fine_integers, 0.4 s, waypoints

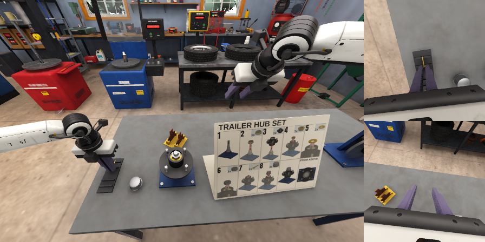R 583 -241 1082, 57 0 -82, 0 -100 0, 50. L 424 295 826, 0 1 -100, 0 -100 -1, 8. Base. Camera 153 -4 1337, 74 -3 -67, -5 -100 0
58285,-24102,108159,29956,65,9452,5013,42362,29523,82612,-31358,69,27,840,0,0,0

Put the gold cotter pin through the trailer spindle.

58271,-24087,108165,29956,64,9452,5013,41658,26859,86225,-31361,67,35,540,0,5,4
